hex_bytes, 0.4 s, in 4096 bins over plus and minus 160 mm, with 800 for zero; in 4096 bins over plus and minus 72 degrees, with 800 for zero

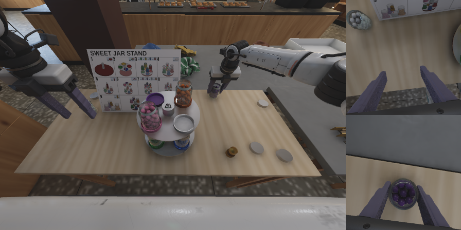R 245 453 522, 0 97 24, 100 0 0, 57. L -315 307 237, 0 100 0, 100 0 0, 76. Base. Head 0 53. Camera 496, 0 80 60, 100 0 0

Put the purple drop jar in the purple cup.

82C7FF74C800800800A36800800800800800800675800800800800800
